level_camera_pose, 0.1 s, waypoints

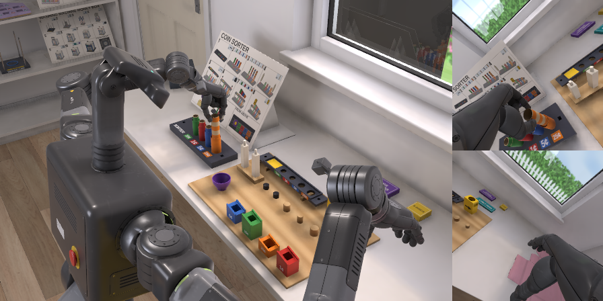R 269 711 740, 0 100 0, 85 0 53, 96, tips 15 -12 123, 21 106 124, 4 106 125, -13 107 122, -28 104 102. L -58 830 1460, 2 100 2, -85 3 -53, 11, tips 15 -28 124, 15 -63 126, 7 -45 62, -10 -42 56, -22 -41 51. Base. Camera 985, -2 55 84, 100 3 0
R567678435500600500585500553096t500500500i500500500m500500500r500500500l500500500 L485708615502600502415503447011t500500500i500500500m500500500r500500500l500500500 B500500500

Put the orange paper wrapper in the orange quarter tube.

L485713615500600500415500447000t501488496i502513497l501502502
